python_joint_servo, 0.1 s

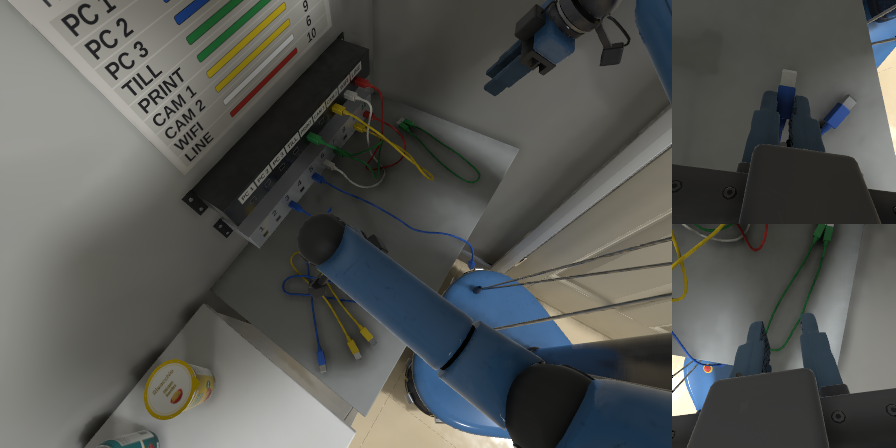R joints 20 -17 140 18 -99 -32, 383 -257 1041, 46 15 -87, 31 -95 0, 28. L joints -7 4 87 19 -105 -110, 403 109 860, -26 -28 -92, -86 50 9, 13. Torso joints 789. Base. Camera 308 269 1464, 34 -29 -90, -81 -57 -13
right.servo_j([0.356, -0.305, 2.448, 0.307, -1.722, -0.556])
right.gripper.move(0.028)
left.servo_j([-0.116, 0.075, 1.526, 0.325, -1.824, -1.923])
left.gripper.move(0.013)
torso.move(0.789)
base.move(0.000, 0.000, 0.000)

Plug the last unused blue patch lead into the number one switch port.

left.servo_j([-0.106, 0.049, 1.624, 0.276, -1.801, -1.661])
left.gripper.move(0.000)
